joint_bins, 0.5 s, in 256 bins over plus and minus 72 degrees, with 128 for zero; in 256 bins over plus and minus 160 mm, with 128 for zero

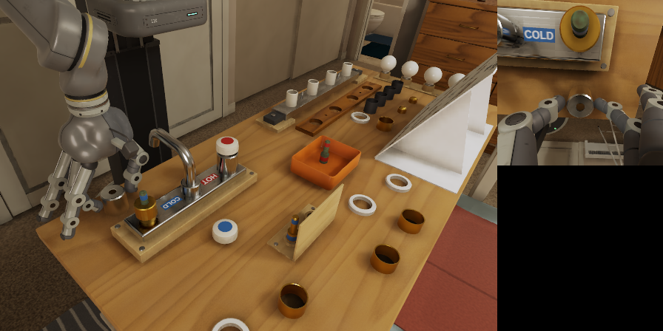R joints 89 73 66 104 -99 74 76, 461 -356 41, 0 0 -100, 4 -100 0, 49, tips 0 -38 176, 30 102 173, 0 35 178, -30 111 168. Torso joints 801. Base. Camera 956 -540 468, -53 61 -60, 73 68 4

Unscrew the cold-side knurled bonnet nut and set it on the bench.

128 121 138 126 134 139 170 83 128 128 128 128 139 119 128 128 128 128 132 125 128 128 128 128
